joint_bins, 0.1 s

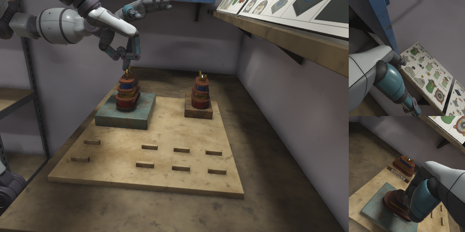R joints 98 10 -111 122 34 -89 114, 480 178 164, 8 3 -100, 99 13 8, 0, tips 30 54 100, 26 59 153, 8 54 93. L joints -18 39 16 125 64 11 54, 534 388 321, 73 -68 8, -62 -71 -34, 119, tips 21 14 152, 30 -130 154, 6 -130 154. Torso joints 541. Camera 651 -528 350, -1 90 -43, 100 5 7

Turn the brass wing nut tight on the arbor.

129 130 128 126 128 132 125 0 128 128 128 128 128 128 128 128 128 128 128 128 128 128 128 128 255 128 128 128 128 128 128 128 128 128 128
